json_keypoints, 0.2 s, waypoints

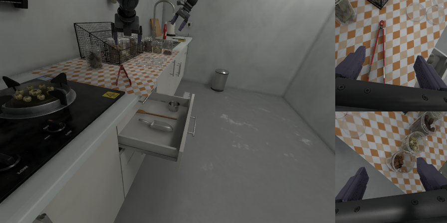R 311 -567 512, 46 9 -88, 74 -58 33, 94. L 417 86 456, 27 -53 -80, -90 -44 -1, 94. Base. Camera 63 803 584, 14 -83 -54, -97 -23 10
{"right": {"points": [255.8, -577.7, 617.6, 268.6, -533.6, 492.9, 353.3, -600.2, 530.2]}, "left": {"points": [384.5, 150.5, 552.1, 365.7, 61.4, 455.4, 468.1, 111.5, 456.5]}, "base": [0.0, 0.0, 0.000]}

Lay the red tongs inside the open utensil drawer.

{"right": {"points": [256.0, -577.8, 617.7, 268.8, -533.7, 493.0, 353.5, -600.3, 530.3]}, "left": {"points": [396.5, 172.4, 537.9, 380.9, 80.4, 443.4, 482.0, 133.2, 444.1]}, "base": [0.0, 0.1, 0.000]}
